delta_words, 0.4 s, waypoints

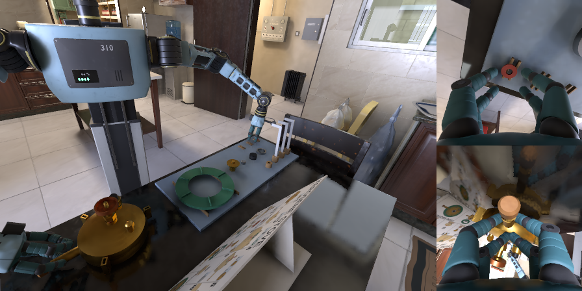R -350 484 282, 69 63 36, -66 34 67, 14, tips 18 -16 130, 19 14 130, -19 5 131, -19 -5 131. L 225 512 980, -11 99 4, -36 0 -93, 36, tips 18 26 131, 19 -26 131, -19 -27 131, -19 26 131. Base. Camera 1302, 3 51 86, 100 -5 0

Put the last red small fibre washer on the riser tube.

R right 0 tipaway 0 close 14t500513495i502479490m500479488r500521488 L down 1 tipright 1 close 10t500496499i500506498m500507498r500493498 B500500500
